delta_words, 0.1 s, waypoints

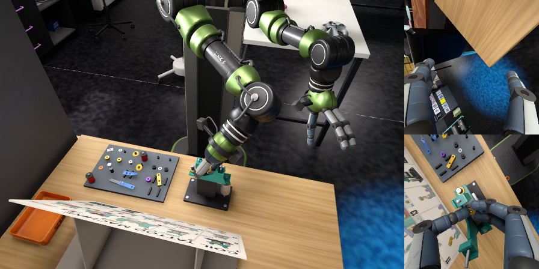R 18 559 417, -28 94 17, 65 6 76, 3, tips 0 -11 129, 12 7 130, -12 11 131. L 343 525 480, 20 72 -66, -21 69 69, 126, tips 0 75 145, 12 -74 147, -12 -74 147. Base. Camera 1533, 1 72 69, 100 -1 0

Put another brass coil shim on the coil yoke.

R down 4 ccw 1 close 1t500500500i500500500 L left 1 near 1 tipaway 0i500500500m500500500 B500500500
